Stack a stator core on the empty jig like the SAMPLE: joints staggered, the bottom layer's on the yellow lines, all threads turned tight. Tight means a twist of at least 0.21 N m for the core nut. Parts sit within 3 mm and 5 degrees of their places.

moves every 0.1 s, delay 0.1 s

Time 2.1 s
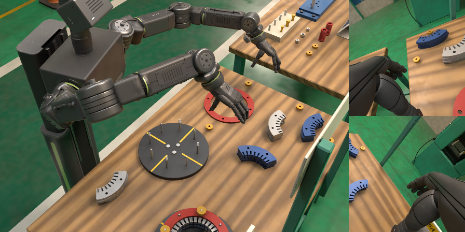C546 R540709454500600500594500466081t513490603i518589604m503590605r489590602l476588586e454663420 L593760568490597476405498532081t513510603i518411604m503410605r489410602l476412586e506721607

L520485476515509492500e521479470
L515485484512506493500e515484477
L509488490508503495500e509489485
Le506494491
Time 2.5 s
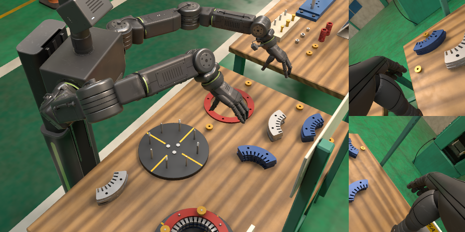C546 R540709454500600500594500466081t513490603i518589604m503590605r489590602l476588586e454663420 L603757558497600496410499544081t513510603i518411604m503410605r489410602l476412586e513715597

hold
hold
hold
hold
hold
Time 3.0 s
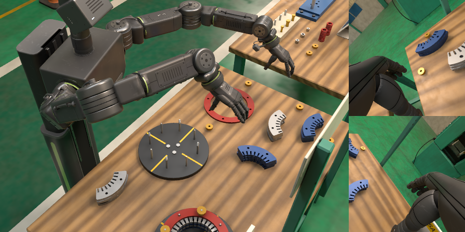C546 R540709454500600500594500466081t513490603i518589604m503590605r489590602l476588586e454663420 L604755557500600500411500545081t513510603i518411604m503410605r489410602l476412586e514713596

hold
L497498499
hold
L497498499
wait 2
L498504499500501500500t500498501i500502501m500503500r500503500l500502501
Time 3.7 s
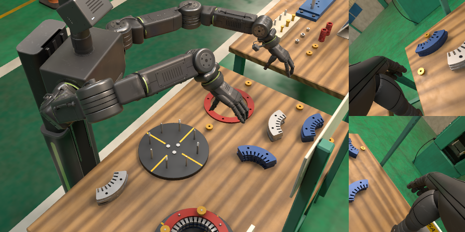C546 R540709454500600500594500466081t513490603i518589604m503590605r489590602l476588586e454663420 L604755557500600500411500545081t513510603i518411604m503410605r489410602l476412586e514713596

L498512499t500492501i500508501m500508500r500508500l500506503
L498525499t500489501i500512501m500512500r500512500l500508504
L498536499t500490500i500509500m500507500r500506500l500504502
L498544500t500491501i500503500m500501500r500505500l501504502
